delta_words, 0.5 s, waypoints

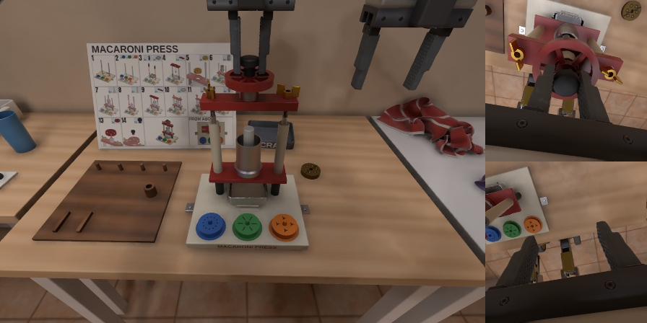R 216 128 343, 0 100 0, 100 0 -2, 70. L 11 113 369, 0 100 0, 100 0 -2, 28. Base. Head 0 40. Camera 1204, 0 64 76, 100 0 0

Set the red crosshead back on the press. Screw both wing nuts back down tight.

R right 0 L down 10 near 1 tipaway 0 close 9 B500500500 E501500
